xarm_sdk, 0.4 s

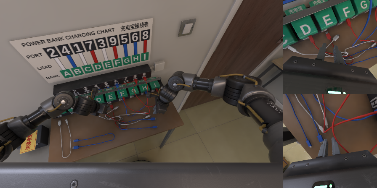R 481 -85 48, 0 24 -97, 100 -2 0, 14. L 483 217 83, 42 -21 -88, -34 -94 6, 25. Base. Head 0 56. Camera 121 1 770, 56 0 -83, 0 -100 0
right.set_servo_cartesian([480.9, -85.4, 47.8, -179.9, -14.0, 88.6])
right.set_gripper_position(106)
left.set_servo_cartesian([483.3, 217.4, 82.6, 176.0, -27.7, -18.0])
left.set_gripper_position(192)
base.move(0.0, 0.0, 0.0)
head.move(0.1, 56.0)

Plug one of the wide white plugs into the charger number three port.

right.set_servo_cartesian([481.1, -68.2, 35.9, -179.9, -13.6, 88.6])
left.set_servo_cartesian([494.8, 196.4, 67.1, 173.1, -26.0, -34.1])
